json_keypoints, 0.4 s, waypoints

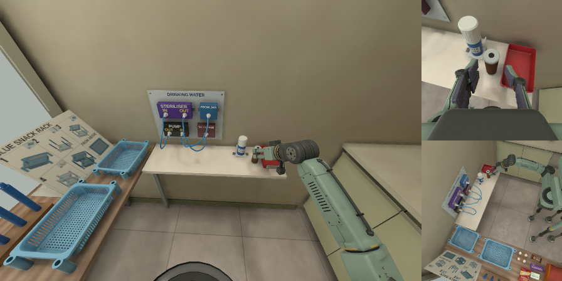R 657 -396 101, 73 -6 -68, -9 -100 0, 54. Base. Head -16 38. Camera 239 -24 568, 76 -22 -61, -28 -96 0
{"arm": {"points": [569.8, -388.5, 182.9, 660.2, -358.8, 101.0, 653.9, -432.6, 100.8]}, "base": [0.0, 0.0, 0.000], "head": [-0.279, 0.662]}

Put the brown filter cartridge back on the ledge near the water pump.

{"arm": {"points": [606.5, -391.5, 148.6, 696.9, -362.1, 66.6, 690.6, -435.8, 66.5]}, "base": [0.1, 0.0, 0.000]}
